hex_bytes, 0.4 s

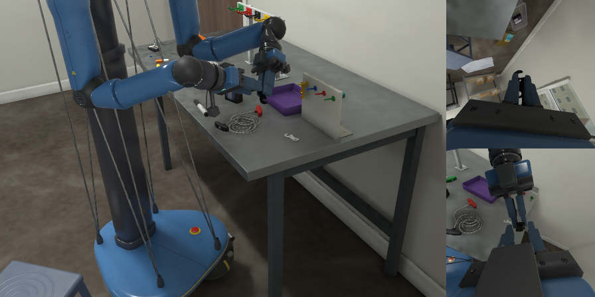R 55 491 1163, 74 45 50, 67 -48 -56, 32. L 90 519 1189, -19 59 -78, 66 -51 -55, 13. Base. Camera 724, -3 51 86, 100 6 0

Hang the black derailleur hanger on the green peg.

7F97F48CB7FA8047E0A87800800800800800800FFE800800800
